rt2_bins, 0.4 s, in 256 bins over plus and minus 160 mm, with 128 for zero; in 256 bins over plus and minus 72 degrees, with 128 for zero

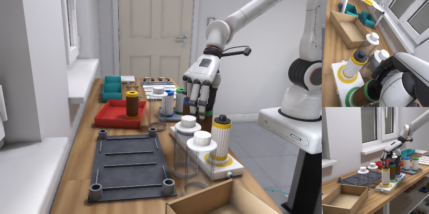R 530 1 164, -1 0 -100, 81 59 0, 73, tips 21 19 177, 33 113 178, 9 114 178, -14 57 94, -30 55 85. Base. Camera 1004 760 484, -35 -87 -33, -93 37 3

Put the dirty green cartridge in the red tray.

0 128 128 128 128 128 130 164 128 139 128 128 117 128 128 117 128 128 128 128 128 128 128 128 128 128
